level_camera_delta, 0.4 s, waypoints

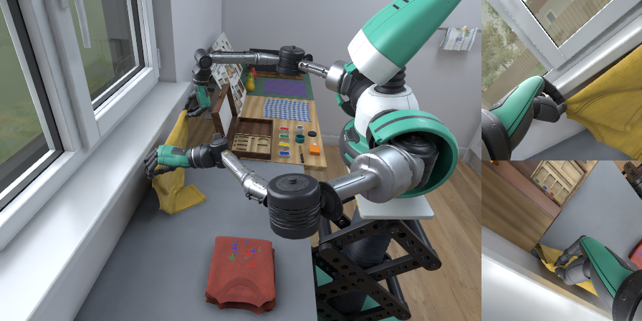R -180 544 1140, -71 70 9, 69 72 -7, 0, tips 14 36 124, 21 48 125, 8 50 126, -12 47 122, -28 49 109. L -226 564 766, -58 81 7, 81 58 -11, 0, tips 15 -45 121, 16 -58 126, 5 -57 126, -12 -50 122, -28 -52 109. Base. Camera 783, 2 56 83, 100 -4 0

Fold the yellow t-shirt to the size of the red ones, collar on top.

R538486495500501501500t505533484i498482490m497489494r500500500l500500500 L534462495501500501500t504475487i504522491m500511495r500499500l500499500
